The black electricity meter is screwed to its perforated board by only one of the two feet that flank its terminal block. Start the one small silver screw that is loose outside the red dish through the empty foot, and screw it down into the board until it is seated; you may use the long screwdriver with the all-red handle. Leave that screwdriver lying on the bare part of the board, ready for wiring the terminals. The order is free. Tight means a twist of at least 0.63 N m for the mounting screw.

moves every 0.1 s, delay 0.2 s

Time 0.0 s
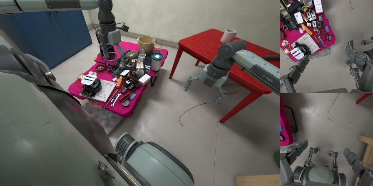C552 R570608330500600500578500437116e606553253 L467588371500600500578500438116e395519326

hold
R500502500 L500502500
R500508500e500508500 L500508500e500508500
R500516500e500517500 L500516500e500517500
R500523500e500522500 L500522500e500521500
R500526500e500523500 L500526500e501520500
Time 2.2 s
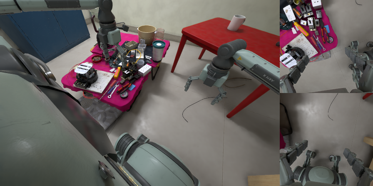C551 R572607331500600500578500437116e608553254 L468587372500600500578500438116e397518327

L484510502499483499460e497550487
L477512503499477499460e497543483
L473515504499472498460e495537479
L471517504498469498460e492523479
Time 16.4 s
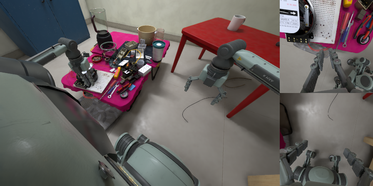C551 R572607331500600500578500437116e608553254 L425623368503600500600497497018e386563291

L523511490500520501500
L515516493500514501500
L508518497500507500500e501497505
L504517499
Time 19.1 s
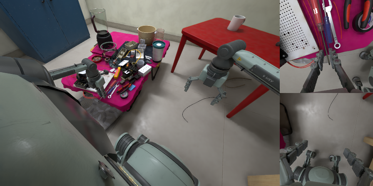C551 R567608331500600500577500436116e602554254 L434647364500600500591500458018e383564299

hold
hold
hold
hold
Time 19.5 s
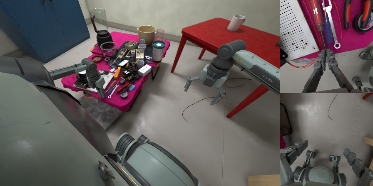C551 R567608331500600500577500436116e602554254 L434647364500600500591500458004e383564299

hold
R495500501503501502500 L500496500
R489501503508502506460 L500490500
R481502505515503511460 L500482500
R472502507520505515460 L501475500
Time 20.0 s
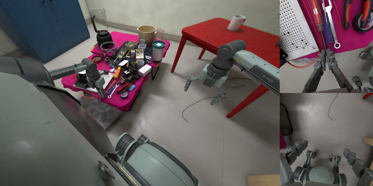C551 R566608331499600502577502436116e603554253 L434647364500600500591500458004e383564299

R464501509525506519500 L505468500500502500500
R459501511529506523460e501544455 L510463500500503500500
R457501511530506525460e493549452 L518460501500505500500e499487513
R457500510529506526460e485548453 L527459501500508500500e502483522
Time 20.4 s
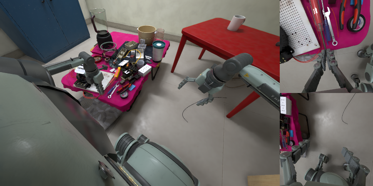C551 R555609335479593531568536437100e606564241 L435636364500600500590500457004e382561298

R458499510529505526460 L536462502500510500500
R460500509528504525460 L542468502500511500500
R468500507522503520460 L537479502500511499500
R476500506516501515463 L531488501500509499500
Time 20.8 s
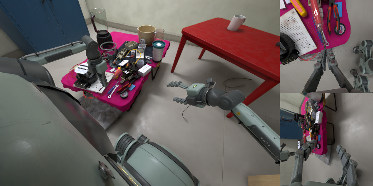C551 R541608339454558567541581459072e606584221 L450618363500600501585501448004e387553306

R479499506513500513500 L528493501500507499500
R480499506512501512500 L527493502500507499500e515441531
R483499507509501509500e514481522 L523494502500507498500
R490501507506501506500 L519495502500505499500e530427527
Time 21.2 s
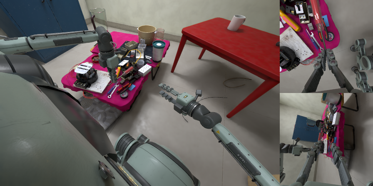C551 R529608341445524580517597483034e599591215 L465611363499600501577501436004e393539320

R494501507504501503500 L518497502500504499500e528453519
R493501507503500503500 L519497502500505499500
R490500507503500504500 L519497502500505499500
R491499507504500504500 L518497501500505499500
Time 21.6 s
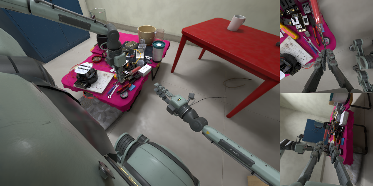C551 R519609345445509583506600493024e600583226 L469610365499600500571501429004e400510335

R487500512504500503500 L522495501500506499500
R481499524502500502500 L532493502500509499500
R476500531501500501500e477501532 L536492502501510499500
R478500532 L528494501501507499500
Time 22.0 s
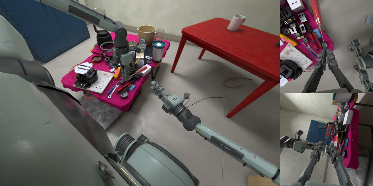C551 R519608348444501583501600499024e603580234 L482607364500600500565500424004e414502338

R481500529 L515497501500504499500
R484500525 L506499501
R487500520
R491500514
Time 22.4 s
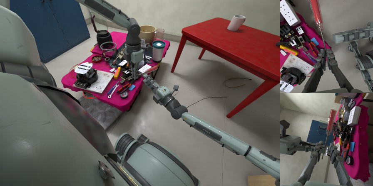C551 R509608362444499583500600500024e593580248 L494605365500600500556500417004e426497343

R494500510
R496500507
R498500504500500500476
hold
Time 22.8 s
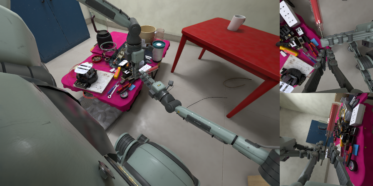C551 R504608368444500583500600500024e587579254 L495605365500600500556500417004e426497343

hold
hold
hold
hold
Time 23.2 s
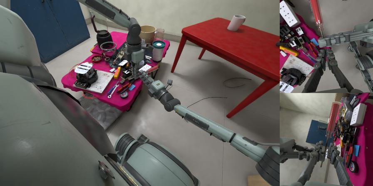C551 R504608369444500583500600500023e586578255 L495605365500600500556500417004e426497343

hold
hold
hold
hold
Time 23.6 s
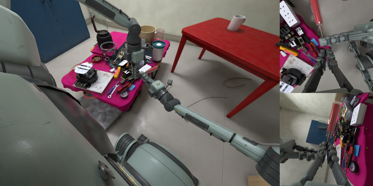C551 R504608370444500583500600500004e586579255 L495605365500600500556500417004e426497343

L500500500500500500514
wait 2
L500499500
hold
R500500500500500500500
hold
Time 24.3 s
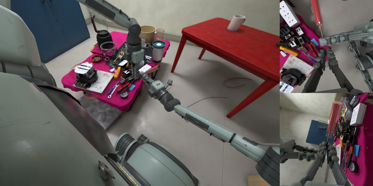C551 R504608369444500583500600500003e586579255 L495605365500600500556500417010e426497343

hold
L500499500500500500480
L500495500
L500490500500500500522
R499499500501500499500 L500484500
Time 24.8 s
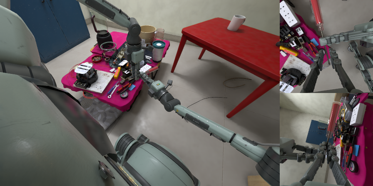C551 R504608369444500583500600500003e586579255 L495604365500600500556500417020e426497343

R500499500503500496500 L500478499500499500500
R500500500506500490500 L500473499500496500500
R500500500511500483500 L500471500500492500500
R500500500516500477500 L500471500500488500500
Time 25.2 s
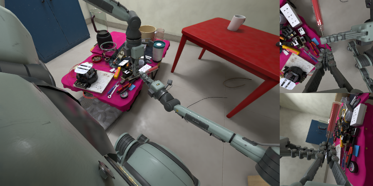C551 R504608369444500583502600502003e586579255 L495598365501600500556500417000e424495341

R500500500519500473500 L500470501500486500500
R500500500520500470500 L502469501500485500500
R500500500520500468500 L503469502500486501500
R501500500521500468500 L505471503499488501500
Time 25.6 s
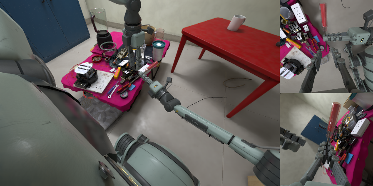C551 R504608369444499583534591523003e585581253 L495584365501600501569500428041e420492337

R500500500522500469500 L507474504499489500500
R500500500521501469500e492513490 L509478506500491500500
R500500500520501470500 L510484507500491500500
R500500500518500473500 L511492507500492500500
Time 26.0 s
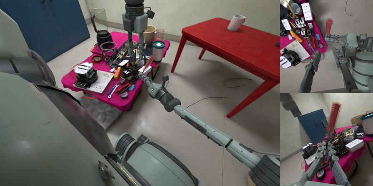C551 R504608369444500583569554547003e583584251 L497572366500600500582500442042e421486335

R500500500514500479500 L510500507500493500500
R500499500509500486500 L508507505500494500500
R500500500505500492500 L505514504500496500496
L503520502
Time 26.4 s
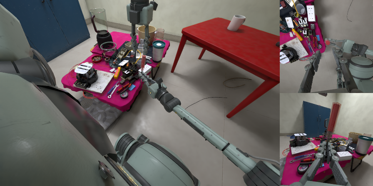C551 R504608369444500583583509556003e581588248 L501567369500600500588500453042e426483336

R500500500501500500500 L501525501
L500527500
L500526500
L500523500
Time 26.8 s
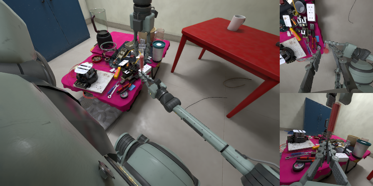C551 R504608369444500583583500556003e580589247 L503576370500600500590500456038e430484339

L500519500
L500513500
L500507500500500500462
L500502500
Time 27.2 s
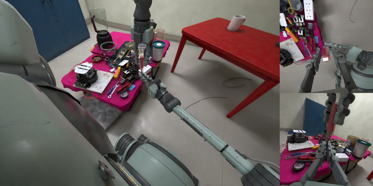C551 R504608369444500583583500556003e580589247 L503586371500600500590500456038e432487341

hold
hold
hold
hold
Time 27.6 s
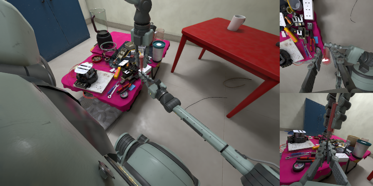C551 R504608369444500583583500556003e580589247 L503588371500600500590500456025e433488342

hold
hold
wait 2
R500500500500500500514
hold
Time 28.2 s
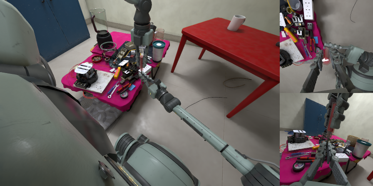C551 R504608369444500583583500556003e580589247 L503588371500600500590500456020e433488342

hold
hold
hold
hold
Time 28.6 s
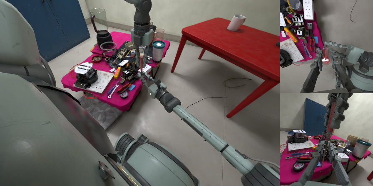C551 R504608369444500583583500556020e580589247 L503588371500600500590500456020e433488342

R501500498
R502500496
R505500492 L499500500500499500500
R509500486 L496499500500497500500
R514500481 L488498500500492500500
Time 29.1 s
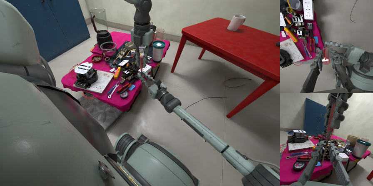C551 R504608369444500583583500556020e581589246 L503588371500600500590500456020e433488342

R519500478 L477497501500484500500
R523500477 L464497503500475500500
R525500478 L452495503500468500500
R524500481 L448495502500465500500
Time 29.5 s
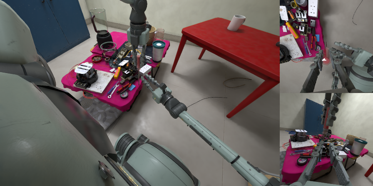C551 R510608361444500583583500556020e587591238 L497587371500600500595500469020e427488340

R521500487 L452496501500467501500e455525478
R517500491 L456497501499470502500e464522479
R513500493 L457498500499470501500e476498476
R509500495 L455498500500469501500e485477473
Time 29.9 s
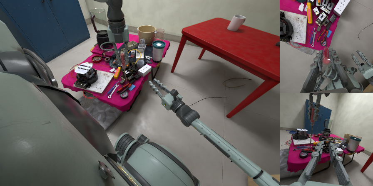C551 R516609354445500583583500555020e591589230 L472586373501600501599498516020e402497332

R506499497 L451497499500468501500e490470471
R503500499 L446499499499466501500e493469470
L443499500499463501500
L442499501500461501500
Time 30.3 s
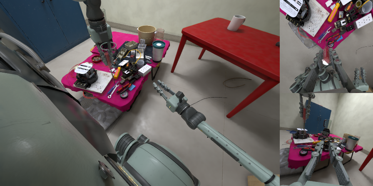C551 R521609351445500583583500555020e594587228 L453586373501600501581498559020e393492320

L443500502500461501500
L444502504499461501500
L444503506499461501500
L445503508500461501500
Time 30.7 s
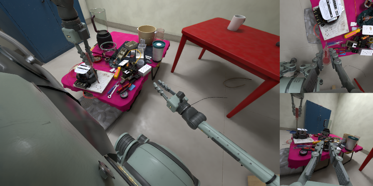C551 R525608350444500583583500556020e600586228 L432584372501600501534499594020e396481307

L447504511500460501500
L449505515500460501500
L452506518500461501500
L457507519500464501500e502511516
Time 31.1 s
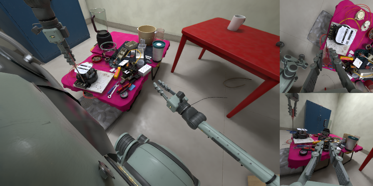C551 R525608350444500583583500556020e600586228 L408586375501600500474500597020e395479304

L465508519500469500500e503512517
L475510517500478500500e501515515
L485510515501487501500
L494510512501494501500
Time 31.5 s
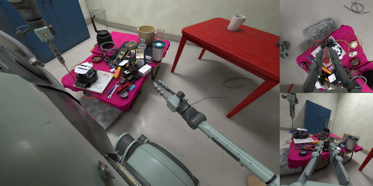C551 R525608350444500583583500556020e600586228 L389589383501600500427501569020e396485310

L499508509
L501506506
L500503504
L500501502500500500500
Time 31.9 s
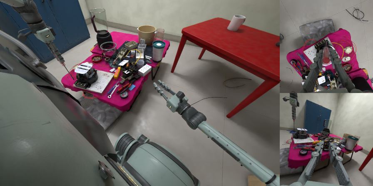C551 R525608350444500583583500556020e600586228 L385594389501600500419500559020e396491315

hold
hold
hold
L500503501500498500500
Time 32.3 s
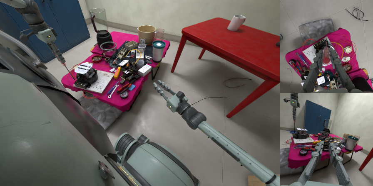C551 R525608350444500583583500556020e600586228 L384594390500600501419500559020e396492316

L499507502500497500500
L499510501500496500500
L500509500500496500500
L500508500500496500500
L500507500500496500500
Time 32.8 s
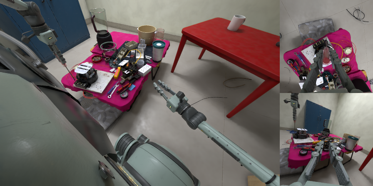C551 R525608350444500583583500556020e600586228 L384597390501600500417500556020e396494317

L500505500500496500500
L500503500500497500500
L500502500
L500503500
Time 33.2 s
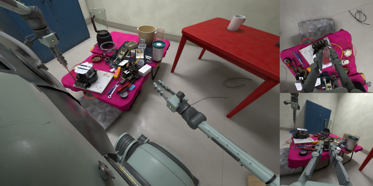C551 R525608350444500583583500556020e600586228 L384600390501600500414500550020e396495318

L500503500
L500502500
hold
hold
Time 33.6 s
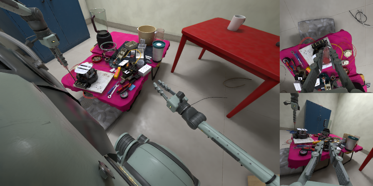C551 R525608350444500583583500556020e600586228 L384601390501600500413500549020e395496318

L502501500
L503501499
L503500499
L502500499
L502500500
L501500500500499500500
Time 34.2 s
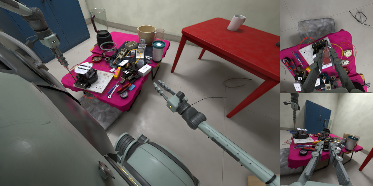C551 R525608350444500583583500556020e600586228 L385601390500600501413500549020e396495318

hold
L499500500500500500500
L497500501
L495500501
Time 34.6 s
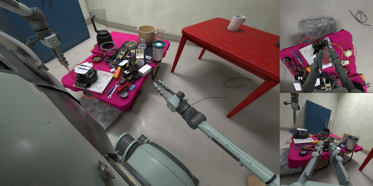C551 R525608350444500583583500556020e600586228 L385601390500600501413500549020e396495318

L496500501
hold
L498500501
hold
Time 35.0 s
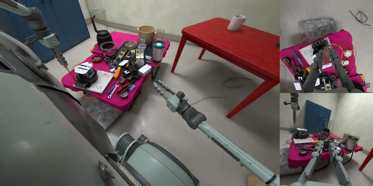C551 R525608350444500583583500556020e600586228 L384601390501600500413501549020e395496318

L500501500
L502501500
L502502500
hold
